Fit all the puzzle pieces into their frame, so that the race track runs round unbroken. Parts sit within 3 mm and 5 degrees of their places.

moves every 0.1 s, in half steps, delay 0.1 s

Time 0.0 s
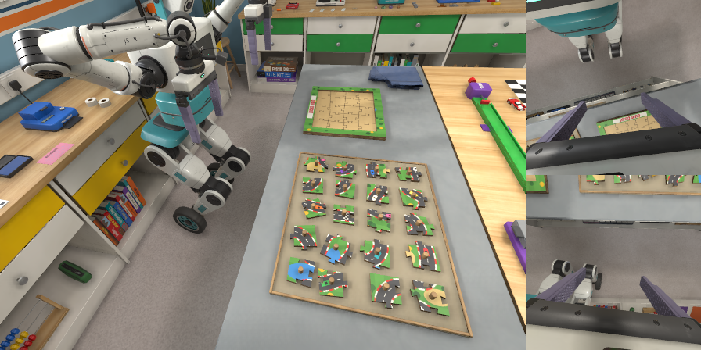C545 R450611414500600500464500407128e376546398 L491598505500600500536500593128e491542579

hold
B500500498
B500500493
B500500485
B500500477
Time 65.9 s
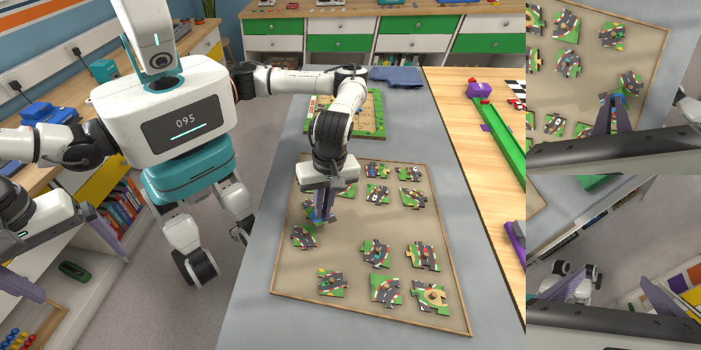C545 R407611304500600500419500442128e337546331 L527642355501600498402500479010e552589422

L556500610502442502500
L556500610502442502500
L554500608502442500500
L554500608504444501500
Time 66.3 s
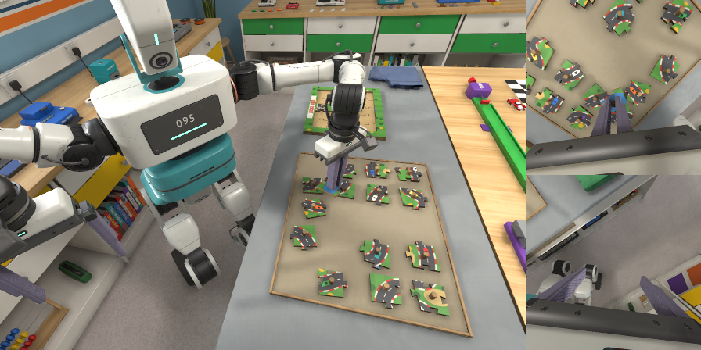C545 R407611304500600500419500441128e336546331 L538642377500600498418499443010e555590449

L556502608502444500500
L556502608502442500500
L554500608502442500500
L554500606502444500500
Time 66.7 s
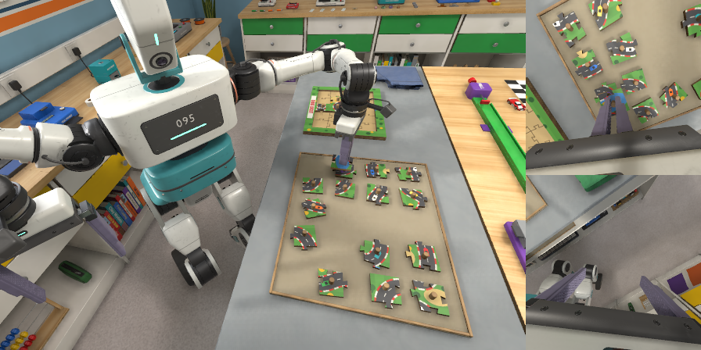C545 R407611305500600500419500441128e337546331 L552642404500600499455499410010e550591475

L554500608502444498500
L554498608502442498500
L554498608500442500500
L556500607500444500500e450502556
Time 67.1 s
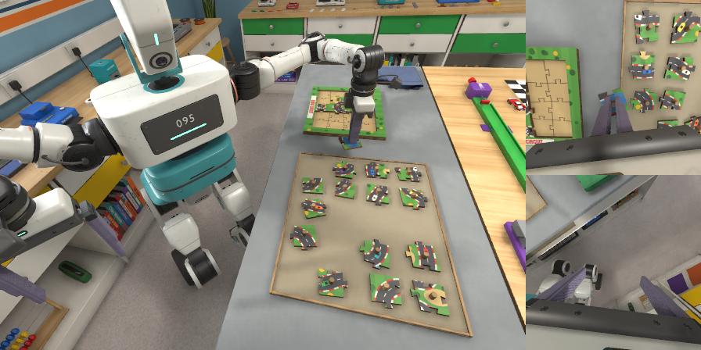C545 R407611305500600500419500441128e337546331 L564642428500600499499499400010e538591495

L556500607502444498500e456506544
L554500608502444498500e461502533
L554500608502444500500e466498528
L554500608502444500500e473496521
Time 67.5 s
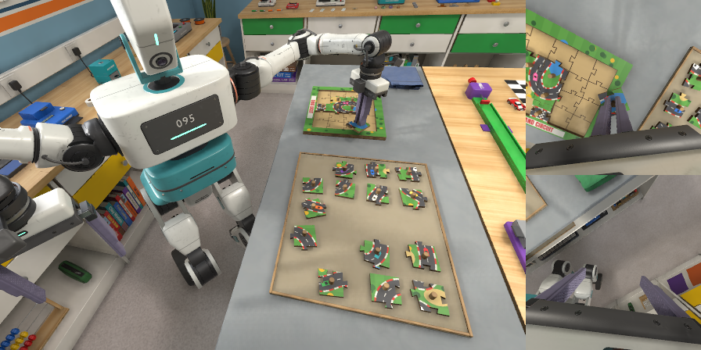C545 R407611305500600500419500441128e337546331 L576642452500600500542500409010e527591505

L554500606502442498500e480498515
L554500606502444498500e489502509
L548504593502450498500
L542510578502458498500
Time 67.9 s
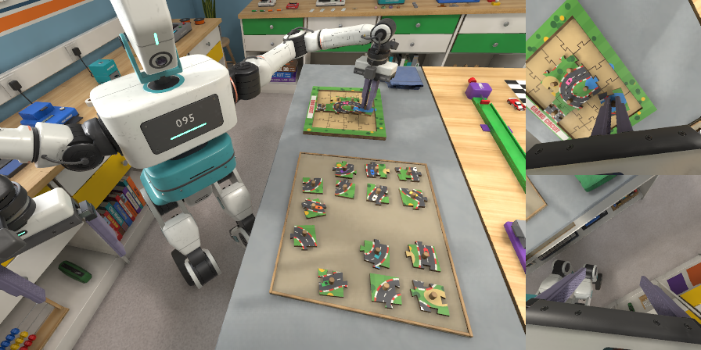C545 R407611305500600500419500441128e337546331 L587642473500600500573500432010e523591509

L532514559502470498500
L521520539500480498500
L511524520500488498500
L505522509
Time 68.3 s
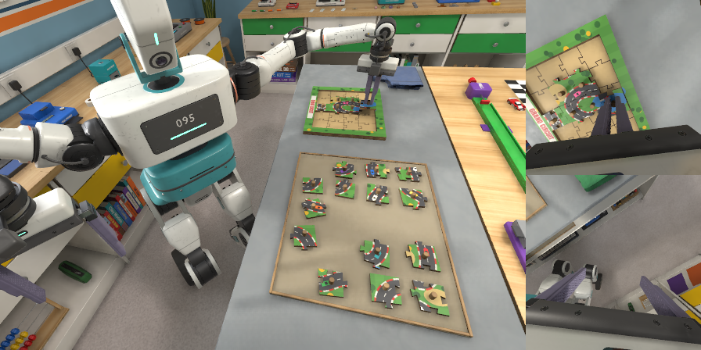C545 R407611305500600500419500441128e337546331 L594646488500600500588500453010e523591509

L502518502
L502512500500500500500
L500506500
hold
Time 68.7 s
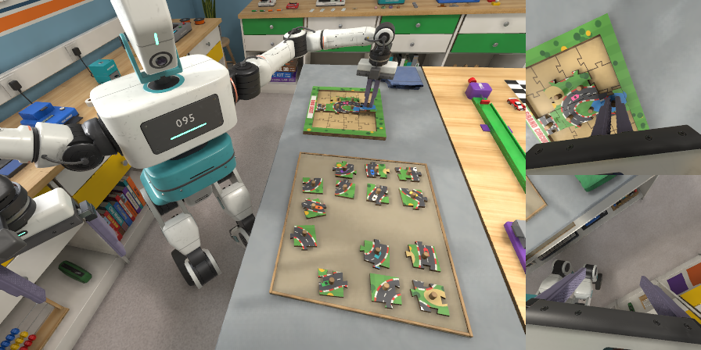C545 R407611305500600500419500441128e337546331 L595649489500600500589500454010e523591509

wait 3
L500500502
L499502504
L499506504
L500508500
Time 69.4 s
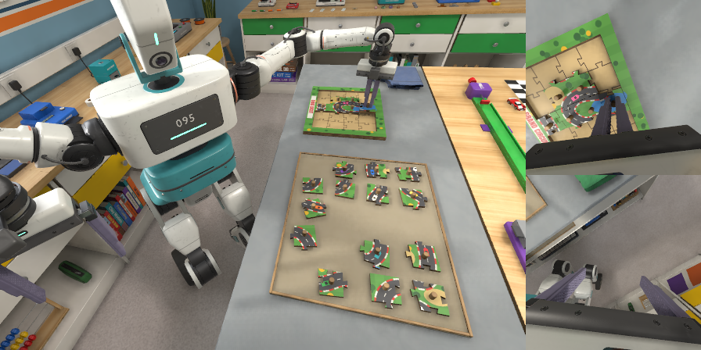C545 R407611305500600500419500441128e337546331 L595649489501600500589500454010e522591509

L500512500
L500514500
L500510500
hold
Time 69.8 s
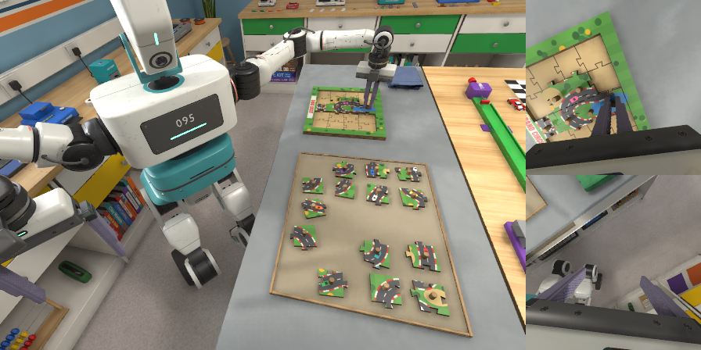C545 R407611305500600500419500441128e337546331 L595652489500600500589500454010e522591509

hold
L500502500500498500522
hold
L500502500500500500500
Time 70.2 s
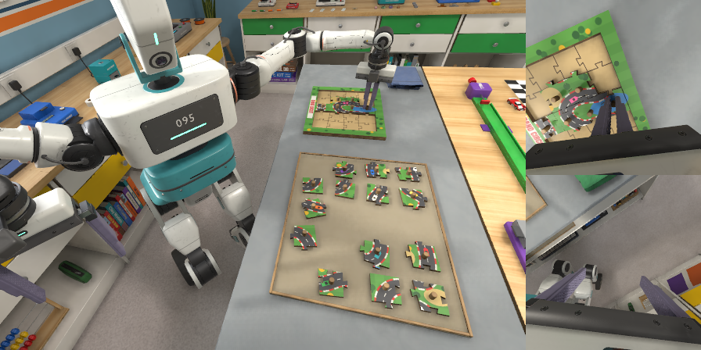C545 R407611305500600500419500441128e337546331 L595652489500600500589500455010e522591509

hold
hold
hold
L500492500
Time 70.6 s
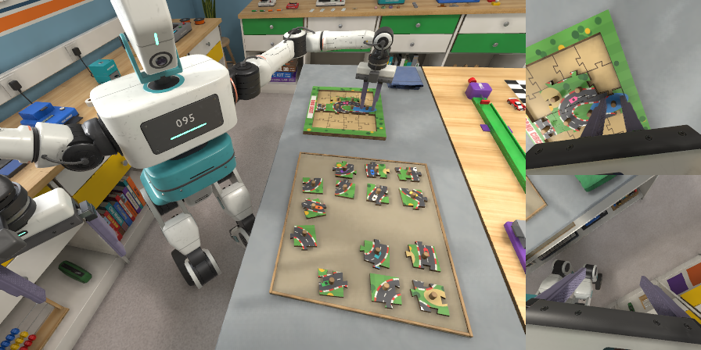C545 R407611305500600500419500441128e337546331 L595653489500600500589500455032e522591509

L500480500
L501472492500504502500e507506495
L501472476500508502500
L504476454500516500500
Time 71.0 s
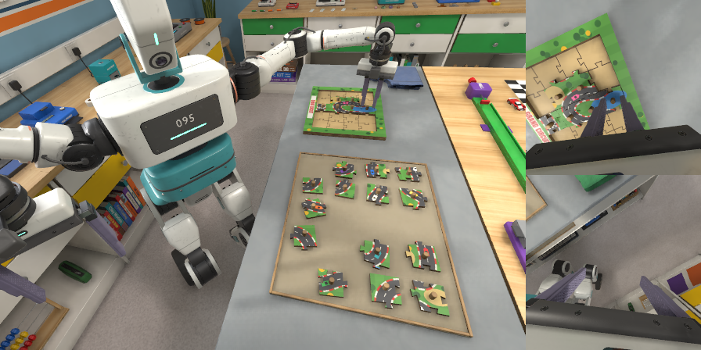C545 R407611305500600500419500441128e337546331 L595649489500600500589500454032e523591509

L505480430500526500500
L506486408500534500500
L507490392500540500500
L507494386500544500500
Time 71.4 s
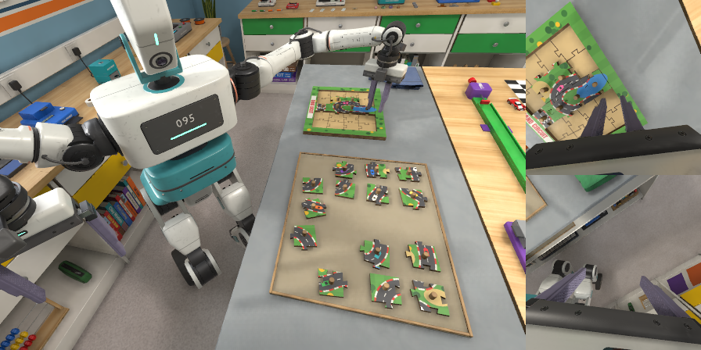C545 R407611305500600500419500441128e337546331 L596644471500600500576500435032e528591504

L508498384500544500500
L508500382500544500500
L508500382498544500500
L508500382498544500500
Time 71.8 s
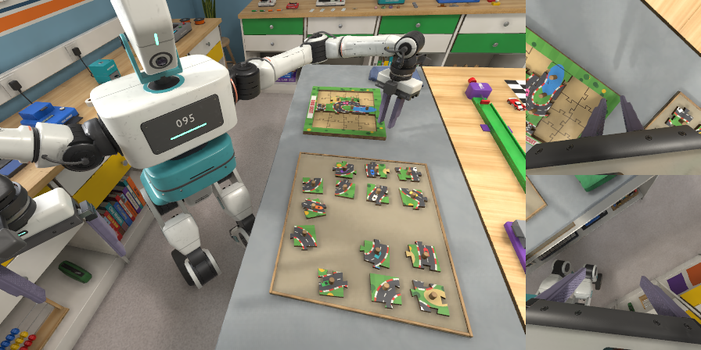C545 R407611305500600500419500441128e337546331 L598643444500600501549500413032e539591493

L508500384500544500500
L508500384500544500500
Re502500500 L508502384500544500500e536498412
L509502390498540500500
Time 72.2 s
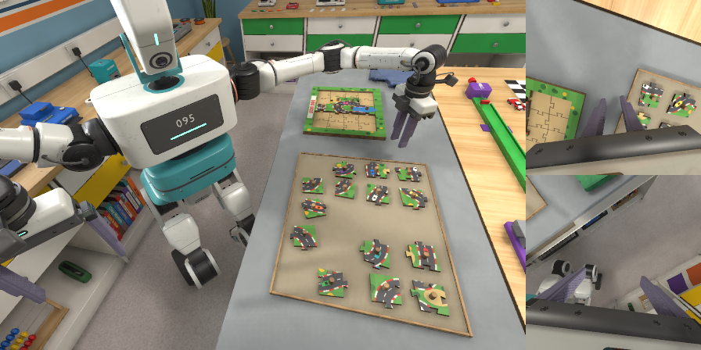C545 R407611305500600500419500441128e337546331 L599644418500600501517501401032e550592475

L509504404498534500500
L506508428498528500500
L503510450498520498500
L502510470500510498500
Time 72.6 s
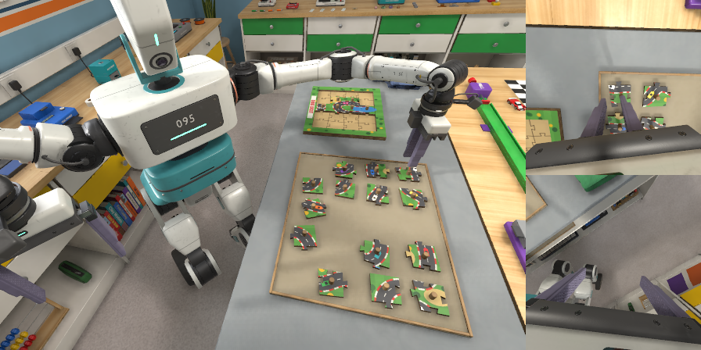C545 R407611304500600500419500441128e337546331 L600645399499600500492500400032e555592457

L502508484500506500500
L501504492
hold
hold
hold
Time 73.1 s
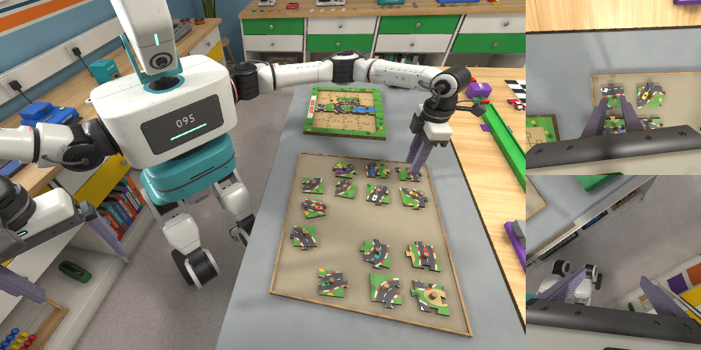C545 R407611305500600500419500441128e337546331 L601646396500600500488500401032e555592453

L499518496
L497534494498500498500
L497532495
L500520500500500500468
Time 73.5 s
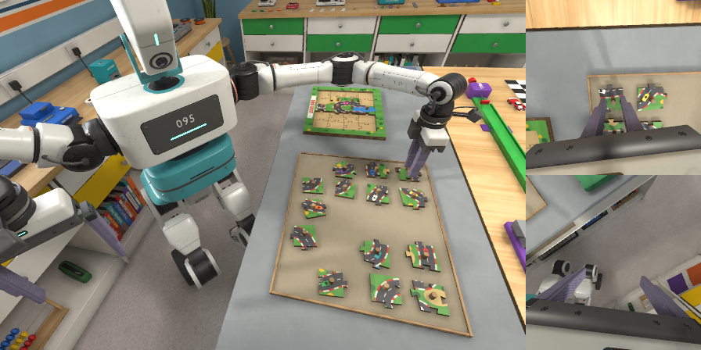C545 R407611304500600500419500441128e337546331 L600650395500600500488500401032e555594454

L500510498
hold
L500500500
hold
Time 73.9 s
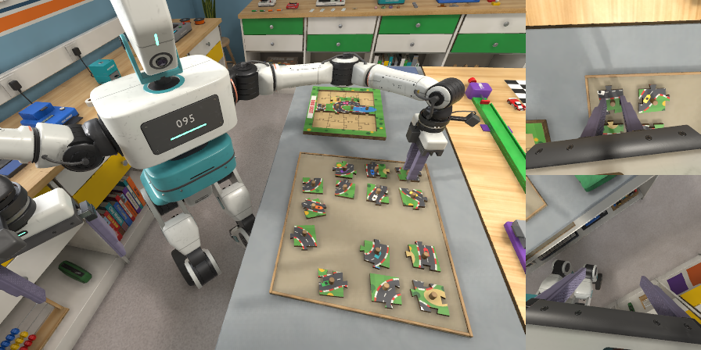C545 R407611305500600500419500441128e337546331 L600653394500600500488500401026e555594454

hold
L500498502
L500486502
L500472502500498500500
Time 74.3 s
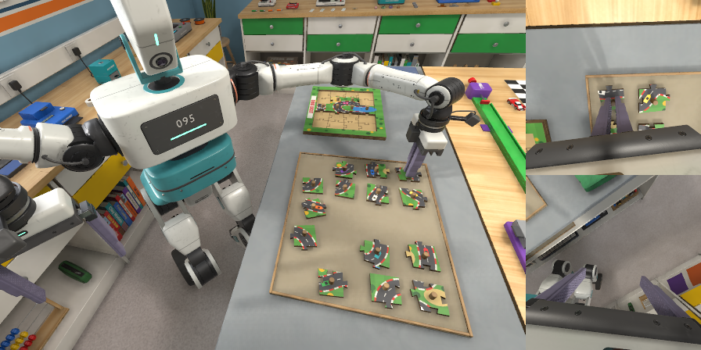C545 R407611305500600500419500441128e337546331 L600652395500600500488500401010e555594454

L497464508500494500500
L493464521500488500500
L488470543500478500500
L481476564500468500500
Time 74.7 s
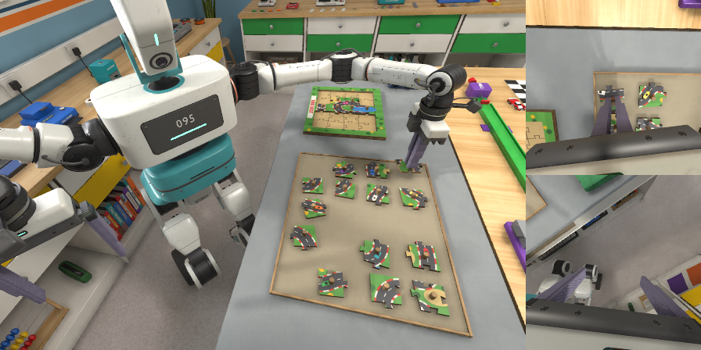C545 R407611304500600500419500441128e337546331 L599645398501600500495500400010e555592456

L476486586500456500500
L470492601500448502500
L467496607500446502500
L469498607502446502500
